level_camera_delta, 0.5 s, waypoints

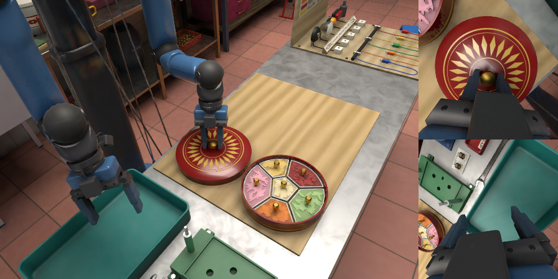R -249 574 375, 21 94 -27, -97 18 -13, 94. L -41 686 678, -3 97 -24, -99 0 12, 37. Camera 747, -5 70 71, 100 8 0

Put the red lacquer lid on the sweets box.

R500500500 L500494499500500500463
